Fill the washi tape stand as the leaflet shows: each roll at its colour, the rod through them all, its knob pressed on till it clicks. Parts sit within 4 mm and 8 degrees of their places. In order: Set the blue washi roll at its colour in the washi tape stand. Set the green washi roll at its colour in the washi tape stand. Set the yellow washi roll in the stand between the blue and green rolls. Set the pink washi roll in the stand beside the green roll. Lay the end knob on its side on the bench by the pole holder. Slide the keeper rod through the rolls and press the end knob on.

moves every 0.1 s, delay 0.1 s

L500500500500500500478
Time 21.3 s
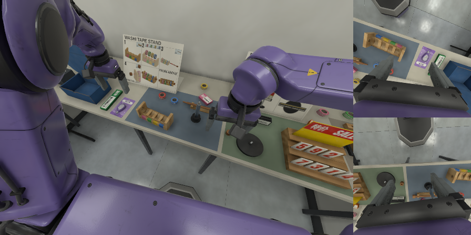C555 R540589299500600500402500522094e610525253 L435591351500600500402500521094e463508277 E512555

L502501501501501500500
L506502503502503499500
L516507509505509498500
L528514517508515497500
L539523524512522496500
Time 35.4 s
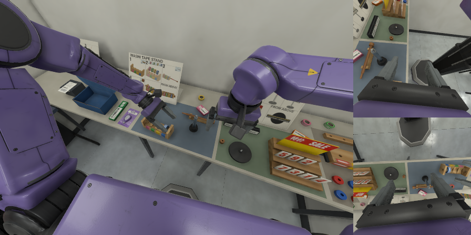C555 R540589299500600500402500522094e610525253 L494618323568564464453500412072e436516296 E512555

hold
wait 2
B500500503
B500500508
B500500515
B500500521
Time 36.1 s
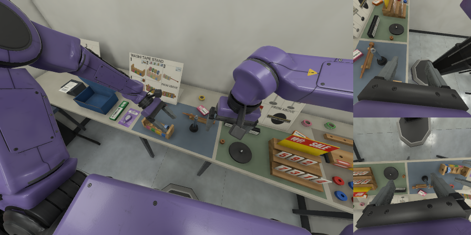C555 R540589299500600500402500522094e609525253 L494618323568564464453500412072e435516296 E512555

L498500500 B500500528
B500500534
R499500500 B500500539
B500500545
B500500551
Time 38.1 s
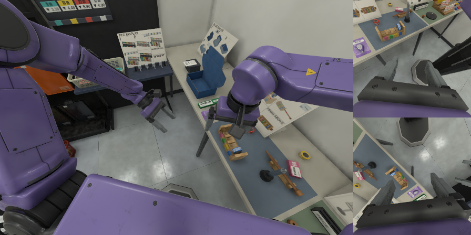C555 R539589299500600500402500522094e609525253 L493618322568564465454499411072e435516296 E512555

B500500588
B500500587
B500500584
B500500582
B500500579
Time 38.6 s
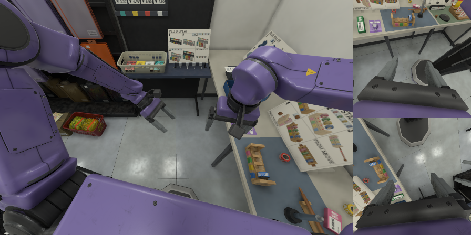C555 R539589299500600500402500522094e609525253 L493618323568564465454499411072e435516296 E512555

B500500576
B500500572
B500500568
B500500563
B500500558
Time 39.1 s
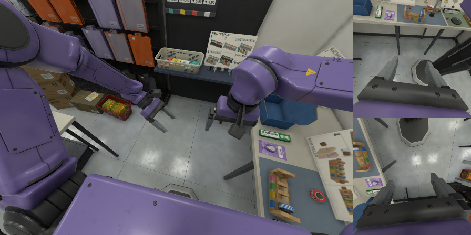C555 R539589299500600500402500522094e609525253 L494618323568564465454500411072e435516296 E512555

B500500554
B500500549
B500500543
B500500536
R501500499 L501500500500501500500 B500500531
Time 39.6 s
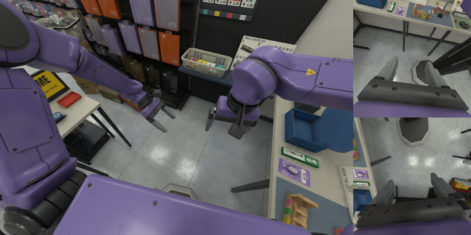C555 R539589299500600500402500522094e609525253 L494618323568564465454500411072e435516296 E512555

B500500525
B500500518
R501500500 L501500499 B500500512
hold
B496500501
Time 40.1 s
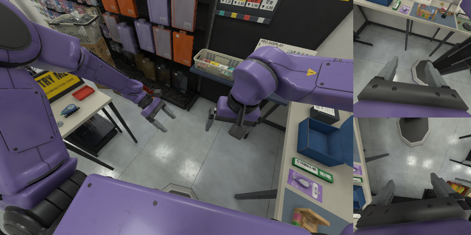C555 R540589299500600500402500522094e610525253 L494618323568564464453500411072e435516296 E512555

B486500499
R500499498 B474500499
B462500499
L499497495 B452500499
B444500499
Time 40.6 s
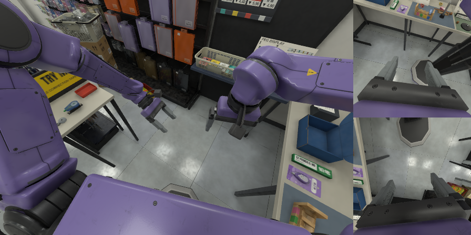C555 R540589299500600500402500522094e609525252 L494618322568564464453499412072e435516295 E512555

B438500499
B434500499
B432500499
B432500498
B434500498
